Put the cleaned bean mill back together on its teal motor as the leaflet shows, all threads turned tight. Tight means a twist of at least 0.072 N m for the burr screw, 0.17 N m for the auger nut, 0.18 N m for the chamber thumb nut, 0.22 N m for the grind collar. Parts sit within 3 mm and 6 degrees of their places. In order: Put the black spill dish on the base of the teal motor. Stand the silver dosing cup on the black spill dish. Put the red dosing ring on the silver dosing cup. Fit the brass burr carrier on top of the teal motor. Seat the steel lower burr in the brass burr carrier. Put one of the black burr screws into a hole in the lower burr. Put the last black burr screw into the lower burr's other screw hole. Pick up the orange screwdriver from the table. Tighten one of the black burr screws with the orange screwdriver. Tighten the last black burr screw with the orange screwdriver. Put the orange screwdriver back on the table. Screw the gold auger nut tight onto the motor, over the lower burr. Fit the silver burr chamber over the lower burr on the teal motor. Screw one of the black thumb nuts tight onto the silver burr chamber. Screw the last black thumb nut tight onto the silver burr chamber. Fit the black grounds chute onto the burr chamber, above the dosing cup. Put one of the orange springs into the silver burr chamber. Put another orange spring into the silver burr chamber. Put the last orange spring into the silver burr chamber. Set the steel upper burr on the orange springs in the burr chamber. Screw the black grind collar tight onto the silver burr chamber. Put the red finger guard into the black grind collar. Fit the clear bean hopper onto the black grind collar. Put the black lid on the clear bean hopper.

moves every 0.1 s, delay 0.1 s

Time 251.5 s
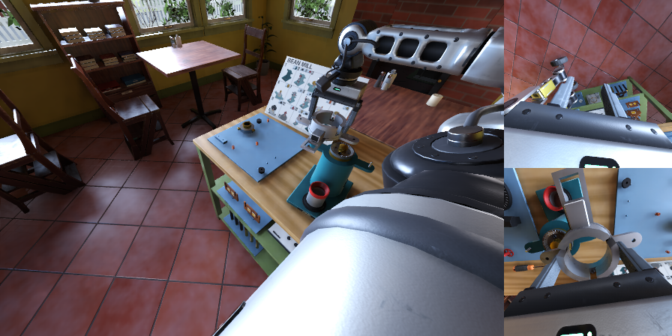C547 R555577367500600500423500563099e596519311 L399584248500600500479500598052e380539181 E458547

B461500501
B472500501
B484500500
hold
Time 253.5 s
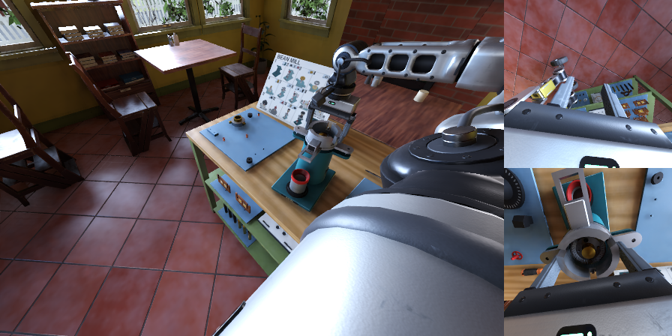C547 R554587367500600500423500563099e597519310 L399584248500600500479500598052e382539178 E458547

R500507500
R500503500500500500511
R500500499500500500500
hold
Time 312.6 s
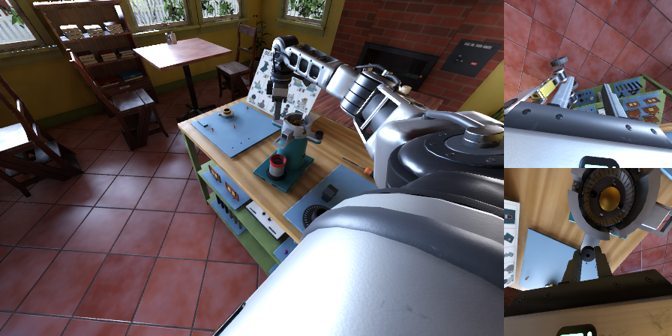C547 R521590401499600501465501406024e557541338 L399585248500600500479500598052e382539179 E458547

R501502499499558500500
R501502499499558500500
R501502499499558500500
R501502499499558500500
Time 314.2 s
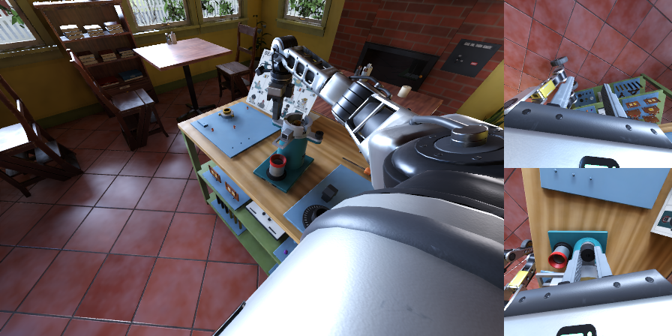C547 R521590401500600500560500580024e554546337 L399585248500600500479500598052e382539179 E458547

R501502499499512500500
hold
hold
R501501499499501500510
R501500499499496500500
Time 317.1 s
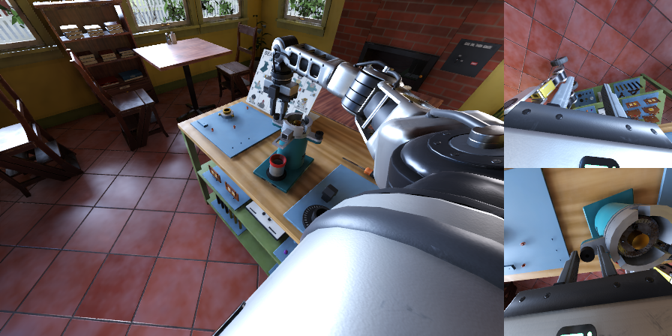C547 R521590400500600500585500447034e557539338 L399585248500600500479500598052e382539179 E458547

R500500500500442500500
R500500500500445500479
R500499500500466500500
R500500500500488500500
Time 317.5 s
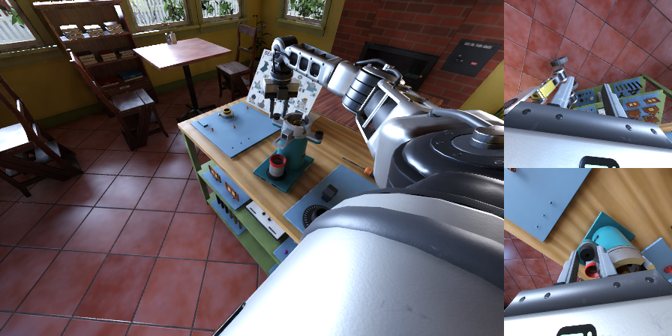C547 R521590400499600500596501528024e557539338 L399585248500600500479500598052e382539178 E458547

hold
hold
hold
R501500500500525500500
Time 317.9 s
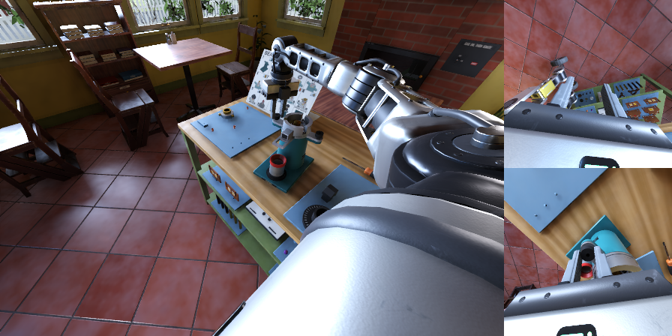C547 R521590400499600500595501530024e557539338 L399585248500600500479500598052e382539179 E458547

R501500500500550500500
R501500500500558500500
R502500500499559500500
R502500500499559500500
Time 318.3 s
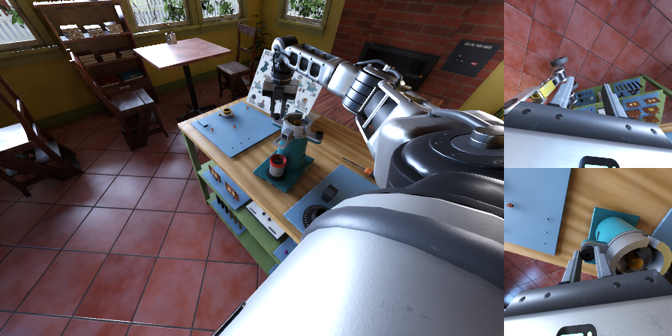C547 R521590400499600500588501452024e557539338 L399585248500600500479500598052e382539178 E458547

R502500500500559499500e499505499
R502500500500560499500
R502500499499560500500
R502500499499559500500
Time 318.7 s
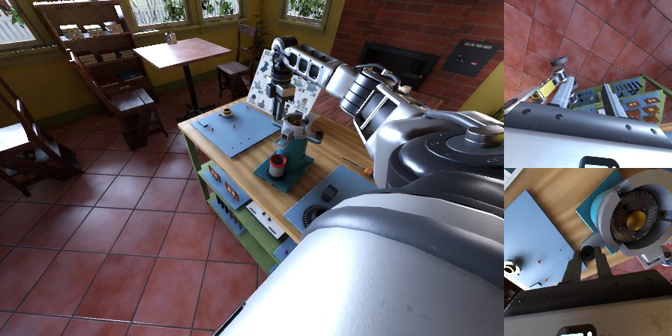C547 R521591400499600500518501402024e557541338 L399585248500600500479500598052e382539178 E458547

R503500499499559499500
R502500499499560499500
R502500498499560499500
R502500498499559500500
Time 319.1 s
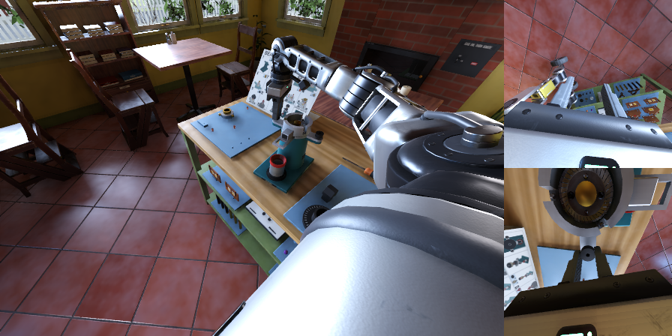C547 R521591401500600501427500432024e557542337 L399585248500600500479500598052e382539178 E458547

R502500498499559500500
R502500498499559500500
R502500498499559500500
R501500498499559500500
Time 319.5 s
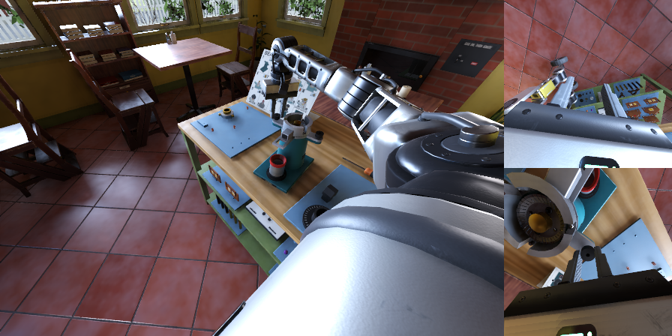C547 R521591401500600501400500502024e556543337 L399585248500600500479500598052e382539178 E458547

R501500498499560500500
R501500498499560501500
R501500498499559501500
R500500498499559500500
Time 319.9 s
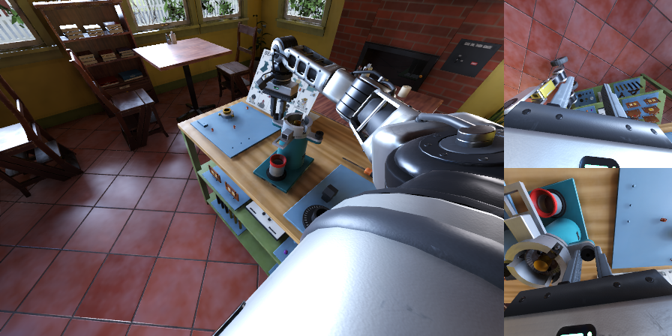C547 R521591401500600500448500585024e556544337 L399585248500600500479500598052e382539178 E458547

R500500498499559500500
R500500499499559500500e497506498
R500500499499559500500
R500500499499559500500
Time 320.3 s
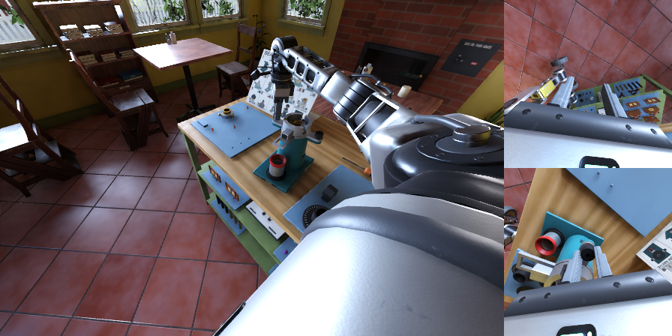C547 R521591401500600500523500597024e554546337 L399585248500600500479500598052e382539178 E458547

R500500499499555500500
R500500500500534501500
R500500500500512501500
hold
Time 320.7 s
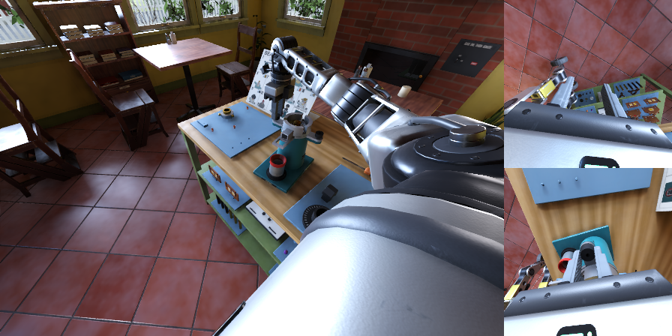C547 R521591400500600500569500573024e554547337 L399585248500600500479500598052e382539179 E458547

hold
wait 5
R500500501499500500510
hold
hold
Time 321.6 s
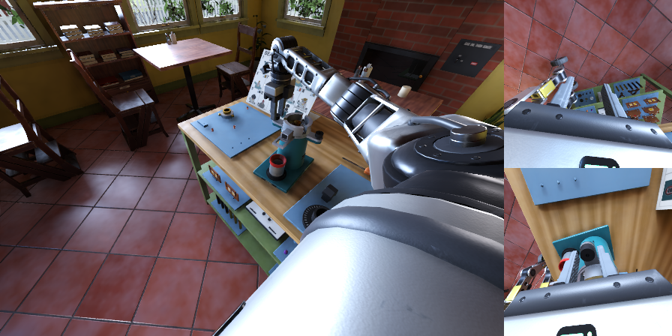C547 R521591401500600500569500573034e553547337 L399585248500600500479500598052e382539178 E458547

hold
R499500499500487501500
R499500499500463501500
R500500500500447500500
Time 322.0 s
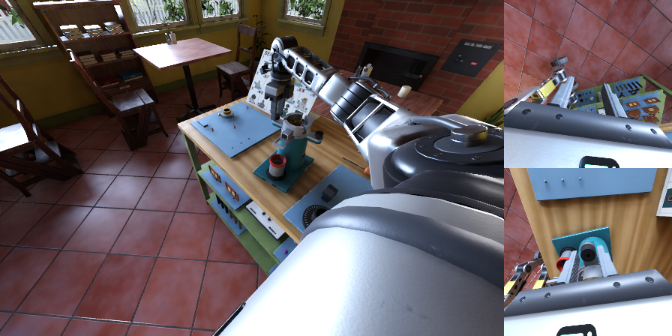C547 R521591400499600499548501588034e554546337 L399585248500600500479500598052e382539179 E458547

R500500500501442500500
R500500500501441500500
R500500500500441500500
R500500500500441500500
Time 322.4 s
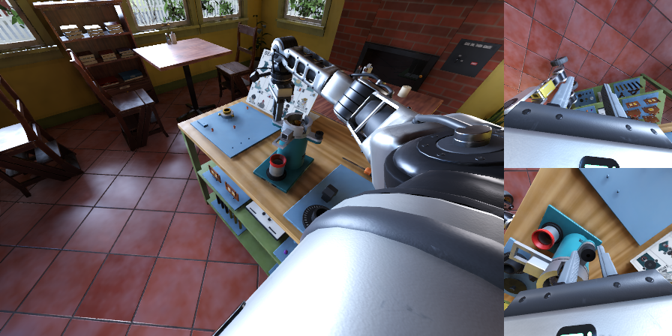C547 R521591401500600500453500588034e555545337 L399585248500600500479500598052e382539179 E458547

R501500500500441500500
R501499500500441500500
R500500500500442500500
R500500500500442500500
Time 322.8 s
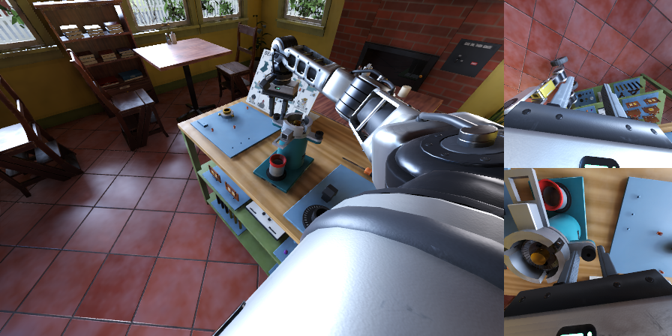C547 R521591400500600499402500519034e555543338 L399585248500600500479500598052e382539179 E458547

R500500500501441500500
R500500500500441501500
R500500500500441500500
R500500500500441500500
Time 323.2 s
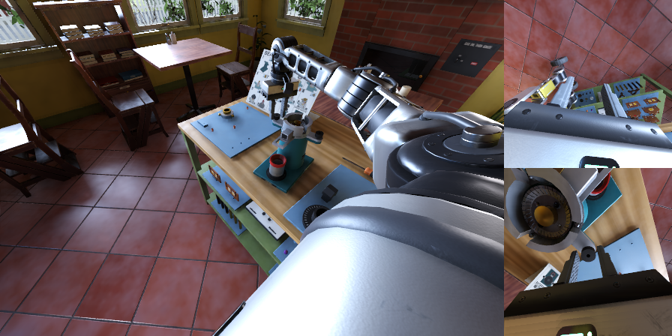C547 R521591400500600500424500435034e556542338 L399585248500600500479500598052e382539178 E458547

R500500500500441500500
R501500500500441500500
R501500500500441500500
R500500500500442500500
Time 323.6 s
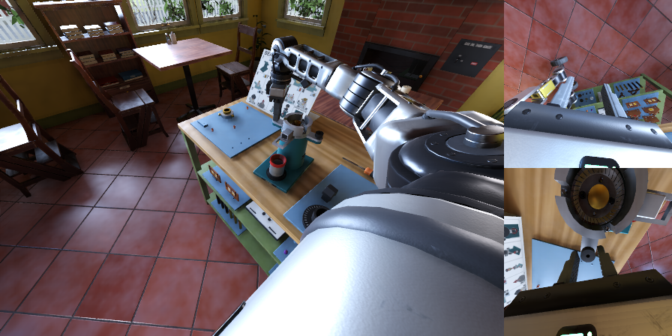C547 R521591400500600500502500400034e557541338 L399585248500600500479500598052e382539179 E458547

R499500501500442501500
R500500501500441500500
R500500500500441500500
R499500500500441500500
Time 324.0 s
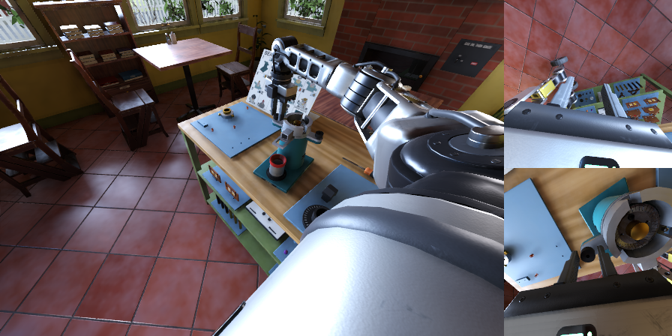C547 R521591401500600500579500439034e557540338 L399585248500600500479500598052e382539179 E458547

R500500500500441500500
R500500500500441500500
R500500500500441500500
R500500500500455500479
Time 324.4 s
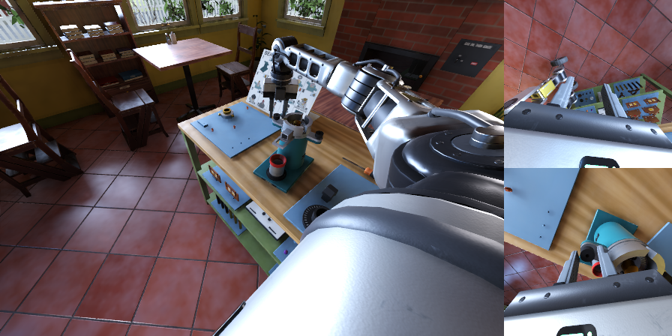C547 R521591401500600500599500512034e557539338 L399585248500600500479500598052e382539179 E458547

R500500500500478500500
hold
hold
hold
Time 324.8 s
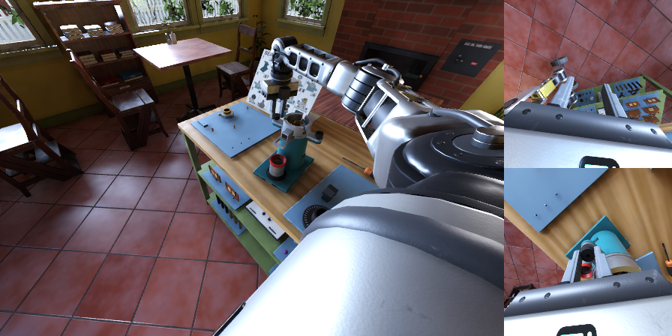C547 R521591401499600500595501531024e557539338 L399585248500600500479500598052e382539179 E458547

hold
R501500500500525500500
R501500500500550500500
R501500500500558500500
R501500500500559500500
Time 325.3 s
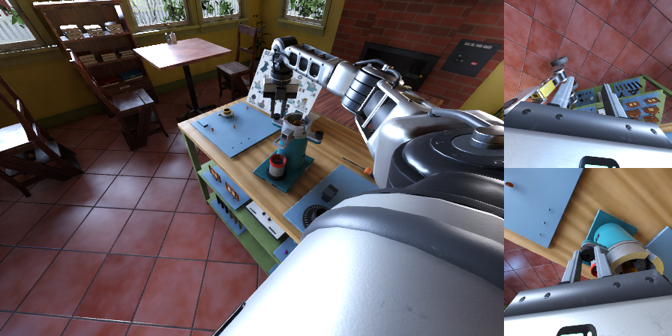C547 R521591401499600500593501463024e557539338 L399585248500600500479500598052e382539178 E458547

R501500500499559500500
R501500500499559500500
R501500500500559500500e499505500
R501500500500559500500
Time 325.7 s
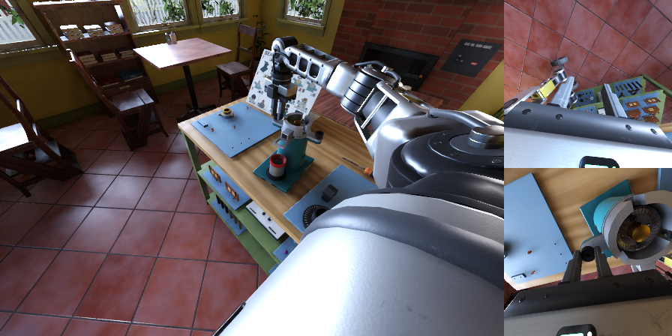C547 R521591401499600500529500404024e557540338 L399585248500600500479500598052e382539178 E458547

R501500500500559500500
R501500500499559500500
R501500499499559500500
R501500499499559500500
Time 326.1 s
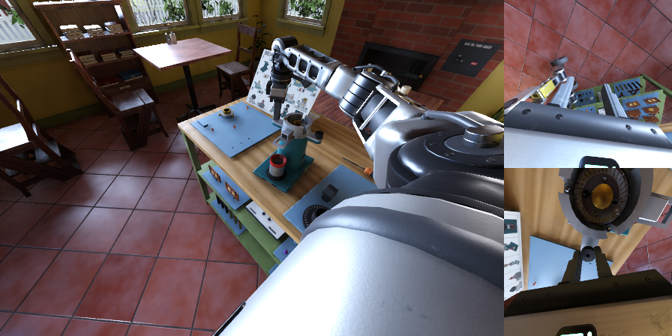C547 R521591401499600500454500411024e557542338 L399585248500600500479500598052e382539179 E458547

R501500499499559500500
R501500499499559500500
R501500499499559500500
R501500499499559500500
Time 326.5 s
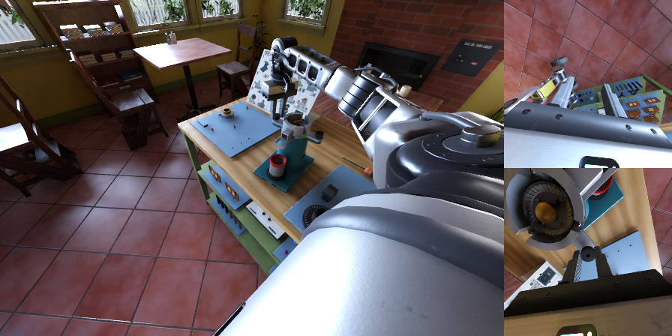C547 R521591400500600500402500480024e556542337 L399585248500600500479500598052e382539178 E458547

R501500500499559500500
R500500500499559500500
R500500500500559500500
R500500500500559500500
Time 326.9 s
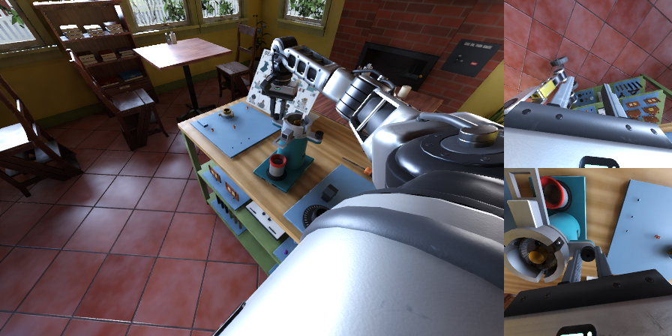C547 R521591401500600500423500564024e555544337 L399585248500600500479500598052e382539179 E458547

R501500500500559500500
R501500500500559500500e497507499
R501500500500559500500
R500500500500559500500
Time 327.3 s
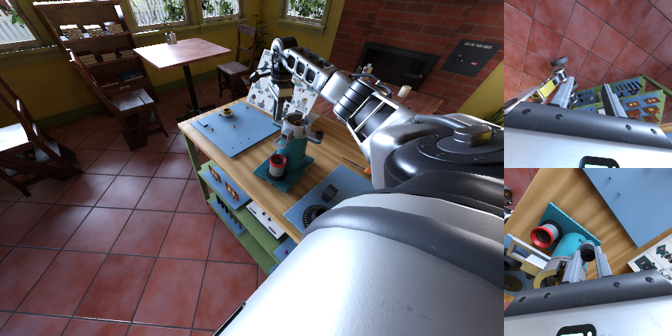C547 R521591400500600500501500600024e554546337 L399585248500600500479500598052e382539178 E458547

R500500500500558500500
R501500500499554500500
R501500500499534500500
R501500500500513500500
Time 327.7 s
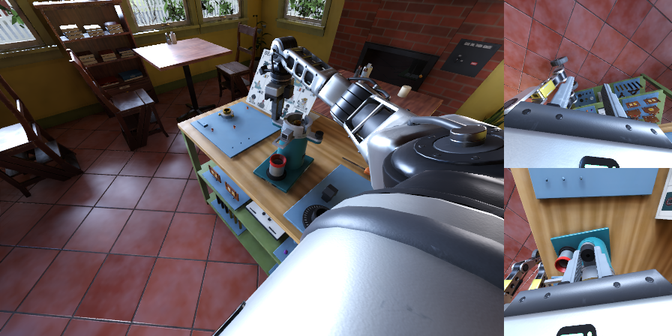C547 R521591401500600500567500574024e553547337 L399585248500600500479500598052e382539179 E458547

hold
hold
R500500500500499500510
hold
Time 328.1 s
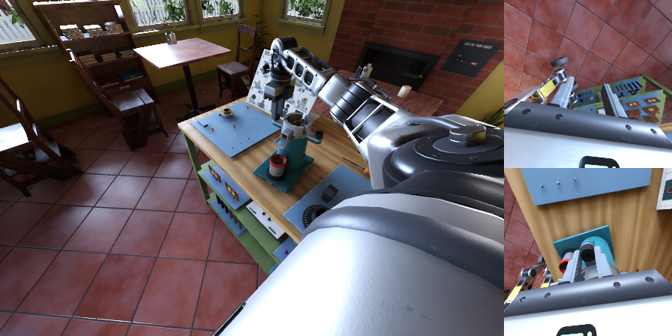C547 R521591401500600500569500572034e553547337 L399585248500600500479500598052e382539179 E458547

R500500500
hold
R500500500500496501500
R500500500500475501500
R500500500500453500500
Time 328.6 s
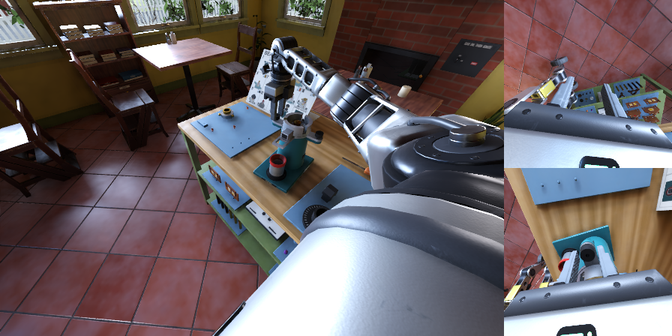C547 R521591401499600500556501583034e554547337 L399585248500600500479500598052e382539179 E458547

R500499500500443500500
R499500499500442500500
R500500500500442500500
R500500500500441500500
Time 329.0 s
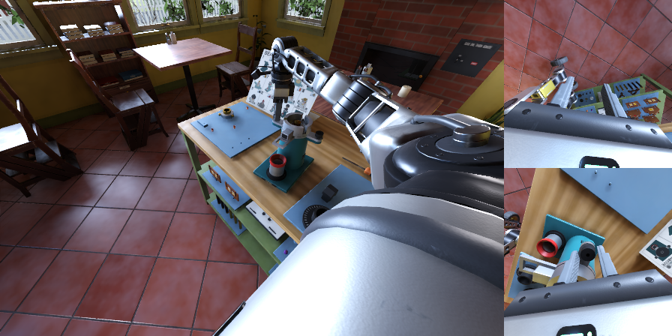C547 R521591400500600499474501596034e554545337 L399585248500600500479500598052e382539179 E458547

R500500500501441500500
R500500500501441500500
R500499500500441500500
R500500500500441500500
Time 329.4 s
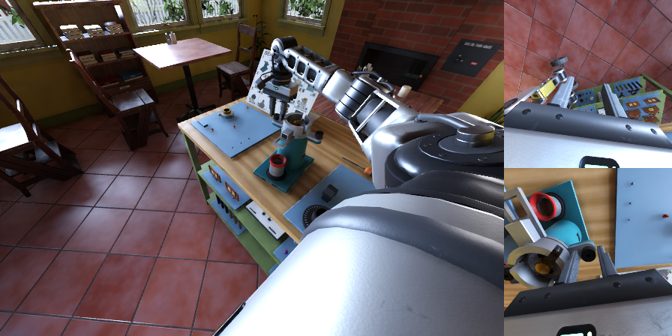C547 R521591400500600500413500550034e555543338 L399585248500600500479500598052e382539179 E458547

R500500500500441500500
R500500500500441500500
R501500500500442500500
R501500500500442500500
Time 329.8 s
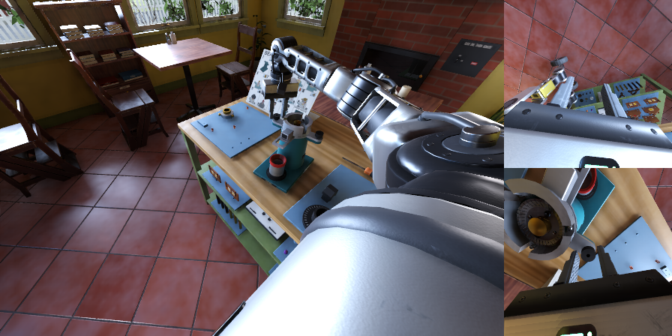C547 R521591400500600500407500464034e556542338 L399585248500600500479500598052e382539179 E458547

R500500500500441500500
R500500500500441501500
R500500500500441501500
R500500501500441500500
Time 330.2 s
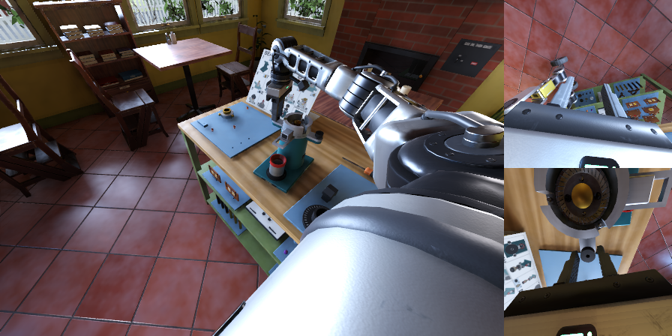C547 R521591400499600500480500402034e557541338 L399585248500600500479500598052e382539179 E458547

R500500500500441500500
R500500500500441500500
R500500500500441500500
R499500501500442500500
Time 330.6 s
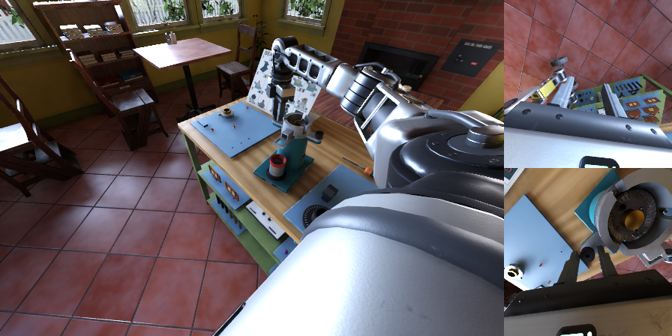C547 R521591401500600500564500423034e557540338 L399585248500600500479500598052e382539179 E458547

R499500500500442500500
R500500500500441500500
R500500500500441500500
R500500500500445500479
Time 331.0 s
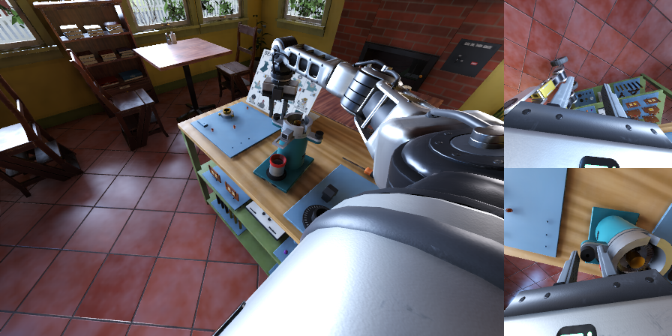C547 R521591401500600500599500489034e557539338 L399585248500600500479500598052e382539179 E458547

R500500500500466500500
R501500500500488500500
hold
hold
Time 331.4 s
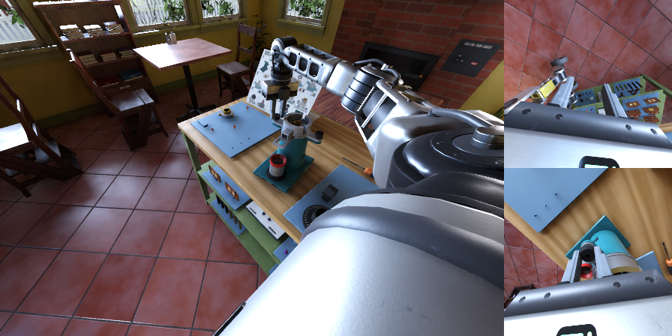C547 R521591401500600500595500531025e557539338 L399585248500600500479500598052e382539179 E458547

hold
R501500500500525500500
R501500500500550500500
R501500500500558500500
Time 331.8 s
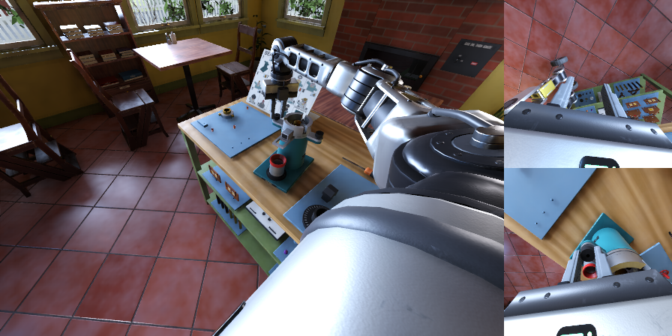C547 R521591401500600500600500495025e557539338 L399585248500600500479500598052e382539179 E458547

R501500500500559500500
R501500500500560500500
R501500500500560500500
R501500500500559500500
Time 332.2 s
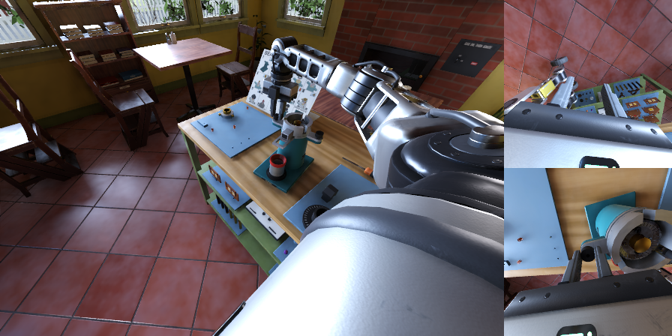C547 R521591401500600500559500419025e557540338 L399585248500600500479500598052e382539179 E458547

R501500500500559500500
R501500500500560500500
R501500500500560500500
R501500499500559500500e498507500
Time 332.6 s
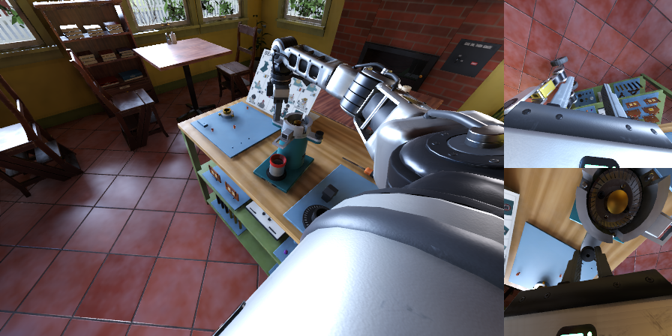C547 R521591401500600500475500403025e557541338 L399585248500600500479500598052e382539179 E458547

R501500499499559500500
R501500499499559500500
R501500499500559500500
R501500499500559500500
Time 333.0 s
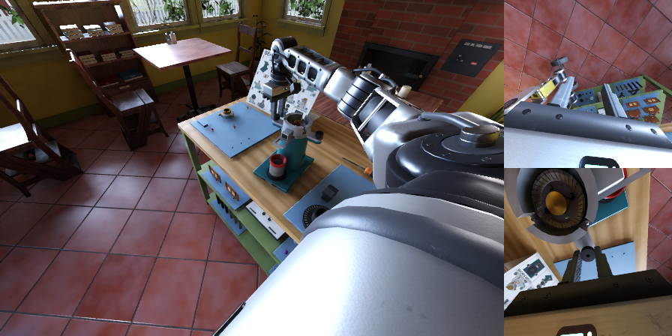C547 R521591400500600501409500459025e556543337 L399585248500600500479500598052e382539178 E458547

R501500499499559500500
R501500499499559500500
R500500499500559500500
R500500499500559500500
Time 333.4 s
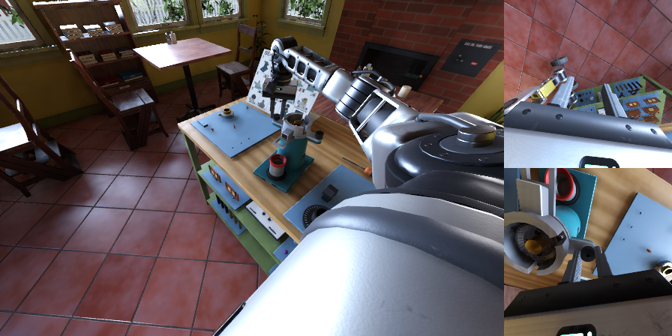C547 R521591400500600500411500545025e555544337 L399585248500600500479500598052e382539178 E458547

R500500500500559500500
R500500500500559500500
R500500500500559501500
R500500500500559501500
